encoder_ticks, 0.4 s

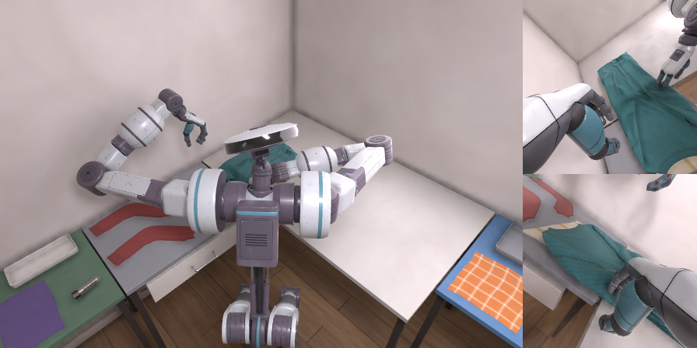R joints 114 37 -104 143 36 -64 65, 441 65 34, 3 3 -100, 60 80 4, 50, tips 21 22 153, 30 93 155, 6 93 154. L joints 102 79 -46 122 100 -89 1, 550 368 288, -17 17 -97, -72 65 24, 40, tips 21 -28 153, 30 -88 154, 6 -88 154. Torso joints 370. Base. Camera -788 -133 1292, 74 10 -66, 9 -99 -5
3341,2475,870,3676,2454,1322,2783,50,21,22,153,30,93,155,6,93,154,3212,2949,1519,3436,3181,1031,2059,40,21,-28,153,30,-88,154,6,-88,154,370,0,0,2048

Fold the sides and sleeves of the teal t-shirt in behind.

3323,2489,859,3685,2431,1323,2781,50,22,23,153,30,93,155,6,93,154,3212,2948,1519,3436,3181,1031,2059,40,21,-27,153,30,-88,154,6,-89,154,370,0,0,2048
